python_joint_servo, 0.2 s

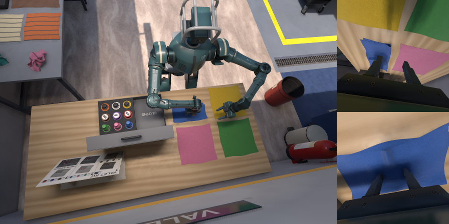R joints 78 15 -95 100 78 -84 85, 388 5 16, 0 0 -100, -1 100 0, 56. L joints 93 59 -95 105 111 -68 -51, 453 186 130, 1 -47 -88, 100 -3 3, 56. Torso joints 365. Base. Camera 757 -357 1287, -30 14 -94, 15 98 10
right.servo_j([1.368, 0.264, -1.654, 1.746, 1.353, -1.473, 1.486])
right.gripper.move(0.056)
left.servo_j([1.620, 1.026, -1.652, 1.828, 1.936, -1.181, -0.885])
left.gripper.move(0.056)
torso.move(0.365)
base.move(0.000, 0.000, 0.000)

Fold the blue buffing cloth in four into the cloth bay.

right.servo_j([1.386, 0.268, -1.640, 1.775, 1.362, -1.494, 1.508])
left.servo_j([1.606, 0.956, -1.643, 1.795, 1.936, -1.218, -0.986])
